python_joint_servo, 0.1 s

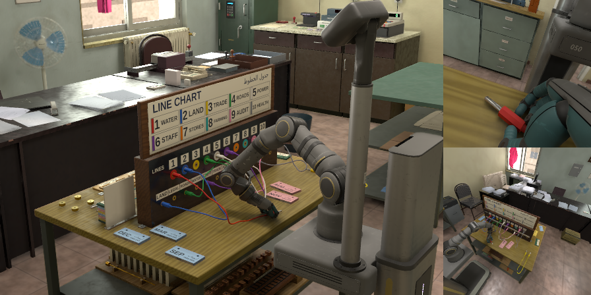R joints 22 59 21 84 141 -88 34, 400 -141 -1, -7 -50 -86, -99 13 0, 9, tips 15 24 91, 15 54 92, 6 36 62. Torso joints 552. Base. Camera -700 1530 942, 59 -74 -32, -78 -62 -1
arm.servo_j([0.378, 1.024, 0.371, 1.461, 2.466, -1.538, 0.585])
arm.gripper.move(0.009)
arm.move_thumb(0.015, 0.024, 0.091)
arm.move_index(0.015, 0.054, 0.092)
arm.move_middle(0.006, 0.036, 0.062)
torso.move(0.552)
base.move(0.000, 0.000, 0.000)

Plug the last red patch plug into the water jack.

arm.gripper.move(0.005)
arm.move_thumb(0.014, 0.025, 0.091)
arm.move_index(0.015, 0.049, 0.092)
arm.move_middle(0.006, 0.037, 0.062)
